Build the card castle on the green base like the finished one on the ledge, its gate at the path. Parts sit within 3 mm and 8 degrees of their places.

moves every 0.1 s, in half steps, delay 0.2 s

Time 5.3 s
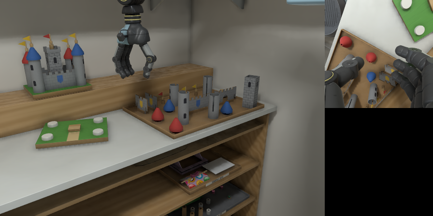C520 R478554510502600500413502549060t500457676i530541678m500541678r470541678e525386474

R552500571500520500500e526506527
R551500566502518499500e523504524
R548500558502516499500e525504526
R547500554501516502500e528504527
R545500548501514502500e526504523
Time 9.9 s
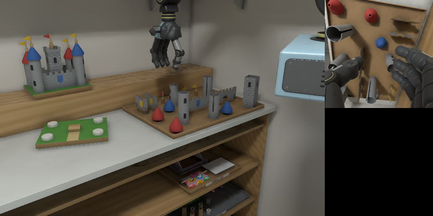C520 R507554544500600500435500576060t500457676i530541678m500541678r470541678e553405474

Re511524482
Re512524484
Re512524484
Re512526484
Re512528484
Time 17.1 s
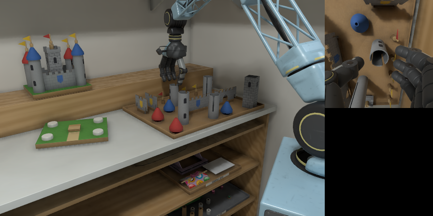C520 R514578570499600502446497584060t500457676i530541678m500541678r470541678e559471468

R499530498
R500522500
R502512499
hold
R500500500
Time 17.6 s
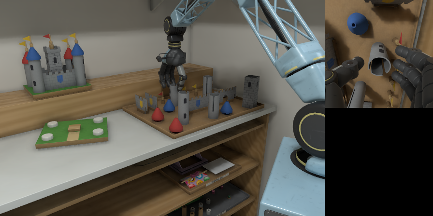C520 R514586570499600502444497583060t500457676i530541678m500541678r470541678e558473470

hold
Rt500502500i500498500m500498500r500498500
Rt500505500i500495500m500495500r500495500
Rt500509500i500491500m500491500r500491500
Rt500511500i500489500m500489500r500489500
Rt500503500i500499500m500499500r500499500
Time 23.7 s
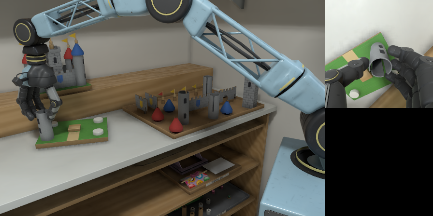C520 R394583472494600503407493536042t500468676i530526677m500534679r470526677e507493434

R500480500t500497500i500504500m500503500r500504500
R502460499t500493500i500509500m500506499r500509500
R507440502t500490500i500512500m500508499r500512500
R516430505t500492500m500505499
R544430513i500506501m500501500r500506501
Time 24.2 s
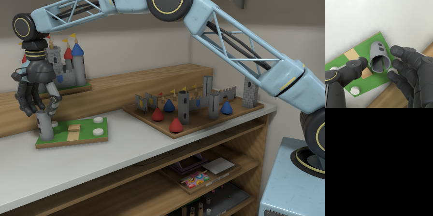C520 R395575472494600503407493536055t500462676i530534677m500540678r470534677e508491434

R574436522
R600444531499506498500m500498500
R612454533499512498500
R619466535499516498500
R619470537497518499500
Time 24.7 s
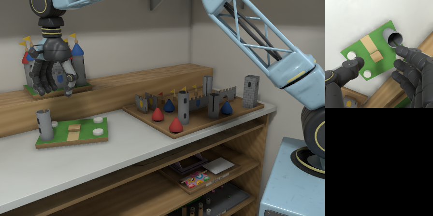C520 R411561478494600504408493538060t500458676i530541678m500541678r470540678e520478434

R620476539497522497500
R620482541499522496500
R622486540499522496500
R622486540499524498500
R620486541497524499500
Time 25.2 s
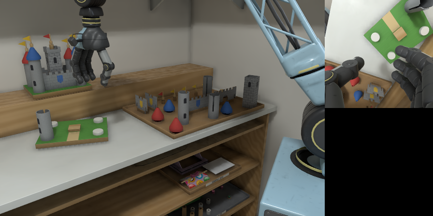C520 R443555487495600504416494554060t500458676i530541678m500541678r470540678e542461431

R620484539497524499500
R622486538499524496500
R622490538499522496500
R622494538499522496500
R622498540499520498500
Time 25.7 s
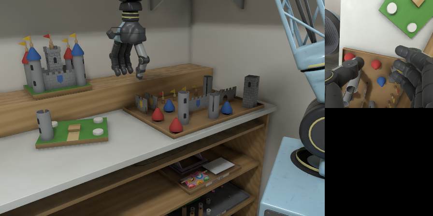C520 R477551498497600503431496572060t500458676i530540678m500541678r470540678e565450426

R622504538499518498500
R619512537499516498500
R614524535499510498500
R605536531499504498500
R581550524499502498500
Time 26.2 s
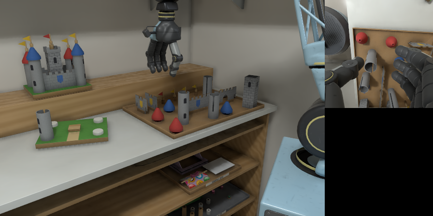C520 R509554508497600503442496582060t500458676i530541678m500541678r470540678e579445422

R551560515
R523560507
R509550501
R500530500
hold
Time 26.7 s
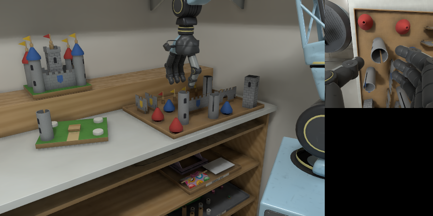C520 R521566512498600502443497582060t500458676i530540678m500541678r470540678e580446424

hold
hold
R499512504
R500524506
R499536504
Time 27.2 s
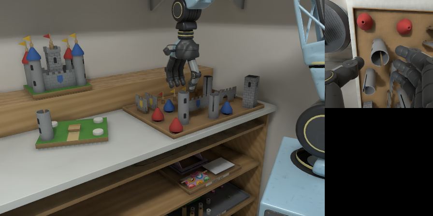C520 R521569512498600503443497582060t500458676i530540678m500541678r470540678e579446425

R500540500
R500536500
R500528500
R500514500
hold
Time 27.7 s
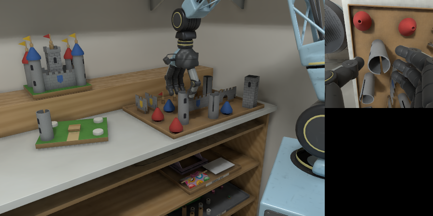C520 R521578513498600502443497582060t500458676i530540678m500541678r470540678e575448429

R500500500
hold
Rt500501500i500498500m500498500r500498500
Rt500505500i500494500m500495500r500494500
Rt500508500i500491500m500492500r500491500
Rt500511500i500489500m500490500r500489500
Rt500505500i500494500m500495500r500494500
Rt500505500i500495500m500495500r500495500
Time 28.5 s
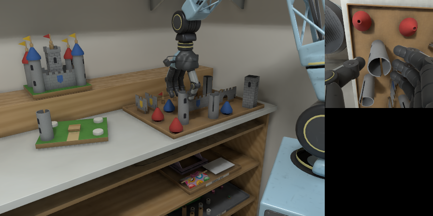C520 R521579512498600503443497582052t500461676i530536678m500537678r470536678e575448429

Rt500501500i500499500m500499500r500499500
Rt500504499i500499499m500497499r500498499
Rt500507498i500498499m500496499r500498499
Rr500498499
R500496500t500507499i500497500m500494499r500497500
R498482501500498500500t500506499m500493499
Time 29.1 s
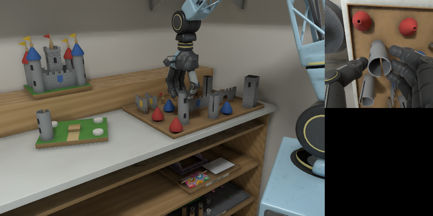C520 R521579513498600503443497582042t500468675i530527678m500533678r470527678e575448429

R496464499500492500500m500492499r500498500
R480442498500478500500t500506498i500498499m500491498r500498499
R463426497500462500500t500506499m500490498
R438416497500444500500r500499500
R418414495499430498500
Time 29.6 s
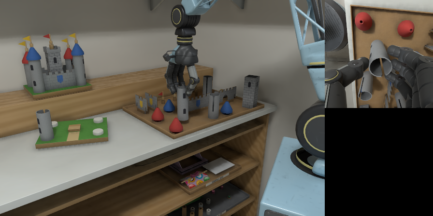C520 R518570512498600502435497576041t500469675i530524677m500533679r470524677e578447426

R403426493499422498500
R394442492500420500500
R392462491498420501500
R391476489498420501500
R389488489500418500500
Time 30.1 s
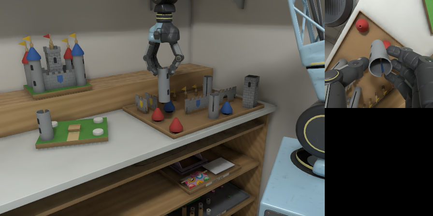C520 R498552511498600501404497527041t500469676i530524677m500533679r470523677e573448428

R390492491501418502500
R391494493501420502500
R390494498501420502500
R387498501501420502500
R382506507500420500500
